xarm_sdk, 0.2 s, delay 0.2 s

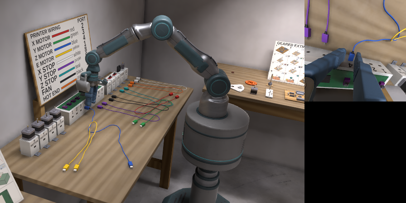R 654 243 910, 5 15 -99, -2 99 15, 27. Base. Camera -140 1629 1701, 27 -86 -43, -94 -34 7
arm.set_servo_cartesian([654.0, 243.0, 909.8, 171.3, 2.8, -179.1])
arm.set_gripper_position(251)
base.move(0.0, 0.0, 0.0)

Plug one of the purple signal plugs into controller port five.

arm.set_servo_cartesian([634.9, 177.6, 919.2, 170.4, 1.0, -182.0])
arm.set_gripper_position(298)
base.move(0.1, 0.0, 0.0)
